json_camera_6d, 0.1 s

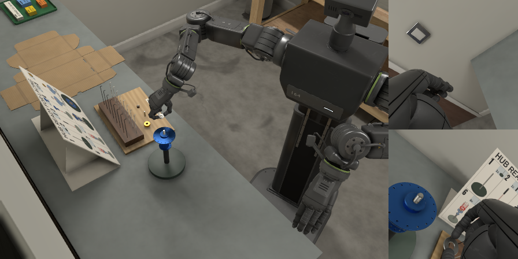R -117 -43 1316, -1 65 76, -88 36 -31, 8, tips 15 24 91, 15 52 92, 5 37 55, -9 35 48, -18 34 44. L 269 193 900, 0 65 76, 59 -61 52, 81, tips 13 10 103, 18 -89 104, 3 -90 105, -11 -90 102, -24 -88 86. Base. Camera 1155, 0 -65 -76
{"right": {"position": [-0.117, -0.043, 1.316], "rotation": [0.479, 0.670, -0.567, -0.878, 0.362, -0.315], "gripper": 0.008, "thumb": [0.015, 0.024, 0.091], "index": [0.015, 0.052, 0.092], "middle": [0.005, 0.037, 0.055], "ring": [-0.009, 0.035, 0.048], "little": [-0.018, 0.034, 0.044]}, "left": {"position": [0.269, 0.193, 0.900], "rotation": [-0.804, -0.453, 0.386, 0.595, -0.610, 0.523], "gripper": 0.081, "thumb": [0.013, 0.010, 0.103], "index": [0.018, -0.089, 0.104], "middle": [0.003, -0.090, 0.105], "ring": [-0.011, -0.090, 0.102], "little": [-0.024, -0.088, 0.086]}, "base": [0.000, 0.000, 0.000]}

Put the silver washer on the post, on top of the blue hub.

{"right": {"position": [-0.112, -0.032, 1.257], "rotation": [0.590, 0.612, -0.527, -0.808, 0.444, -0.389], "gripper": 0.000, "thumb": [0.015, 0.028, 0.089], "index": [0.015, 0.047, 0.090], "middle": [0.005, 0.037, 0.055], "ring": [-0.009, 0.036, 0.048], "little": [-0.018, 0.034, 0.044]}, "left": {"position": [0.269, 0.194, 0.900], "rotation": [-0.804, -0.454, 0.385, 0.595, -0.610, 0.523], "gripper": 0.081, "thumb": [0.013, 0.010, 0.103], "index": [0.018, -0.089, 0.104], "middle": [0.003, -0.090, 0.105], "ring": [-0.011, -0.090, 0.102], "little": [-0.024, -0.088, 0.086]}, "base": [0.000, 0.000, 0.000]}
